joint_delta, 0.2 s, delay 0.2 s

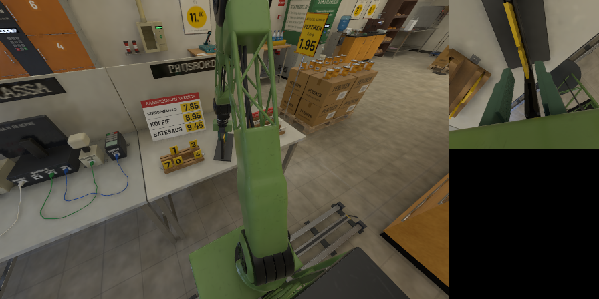R joints 14 31 125 -1 24 19, 669 -149 136, 0 0 -100, -53 -85 0, 32. Torso joints 716. Base. Camera 14 159 761, 64 -31 -70, -44 -90 0

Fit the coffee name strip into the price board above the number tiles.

R500453475502574498500 B500500500
